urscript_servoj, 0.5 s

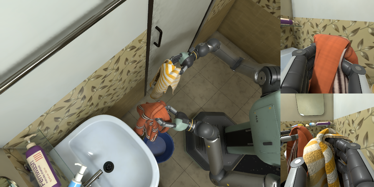R joints -6 34 34 126 -47 10 146, 544 -303 1057, 78 60 16, 60 -80 4, 3, tips 0 -9 142, 23 3 144, 0 12 147, -23 -4 142. L joints 29 3 -56 120 49 -44 80, 610 -67 1062, 95 -30 8, -30 -95 3, 3, tips 0 12 142, 23 -8 146, 0 -9 146, -23 -7 145. Torso joints 610. Camera 682 94 1898, 2 -30 -95, -100 -3 -1
servoj([-0.1056, 0.5970, 0.5861, 2.2022, -0.8213, 0.1787, 2.5562]) # right
rq_move(250) # right
set_thumb([0.000, -0.009, 0.142]) # right
set_index([0.023, 0.003, 0.144]) # right
set_middle([0.000, 0.012, 0.147]) # right
set_ring([-0.023, -0.004, 0.142]) # right
servoj([0.5045, 0.0582, -0.9745, 2.0910, 0.8516, -0.7677, 1.4010]) # left
rq_move(248) # left
set_thumb([0.000, 0.012, 0.142]) # left
set_index([0.023, -0.008, 0.146]) # left
set_middle([0.000, -0.009, 0.146]) # left
set_ring([-0.023, -0.007, 0.145]) # left
set_torso([0.610])

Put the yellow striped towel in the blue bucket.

servoj([-0.0973, 0.6057, 0.5885, 2.2051, -0.8235, 0.1757, 2.5706]) # right
rq_move(255) # right
set_thumb([0.000, 0.014, 0.128]) # right
set_index([0.023, -0.009, 0.138]) # right
set_middle([0.000, -0.011, 0.137]) # right
set_ring([-0.023, -0.009, 0.139]) # right
servoj([0.5097, 0.0516, -0.9707, 2.0933, 0.8539, -0.7756, 1.3938]) # left
rq_move(255) # left
set_thumb([0.000, -0.012, 0.128]) # left
set_index([0.023, 0.008, 0.138]) # left
set_middle([0.000, 0.007, 0.138]) # left
set_ring([-0.023, 0.007, 0.139]) # left
set_torso([0.557])
